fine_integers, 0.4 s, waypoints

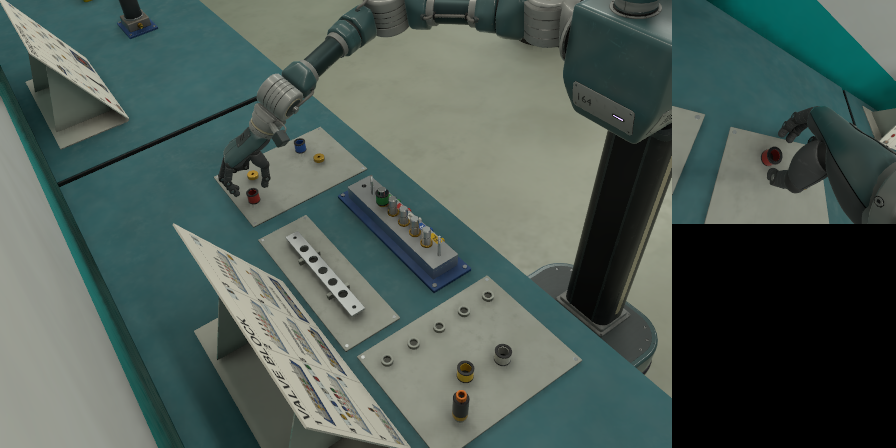R 652 -424 849, 0 0 -100, 94 -34 0, 48, tips 15 16 124, 24 79 125, 6 78 125, -10 41 66, -21 39 60. Base. Camera 957 577 1733, -31 -63 -71, -84 54 -11
65244,-42383,84930,-25707,-18002,-30,4787,1525,1562,12437,2358,7874,12506,609,7823,12502,-962,4064,6569,-2138,3885,5967,0,0,0

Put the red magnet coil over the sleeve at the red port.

65187,-42395,84340,-25709,-18014,-31,4442,1525,1862,12437,2358,7674,12506,609,7623,12502,-967,4106,6492,-2136,3884,5959,1,-6,0
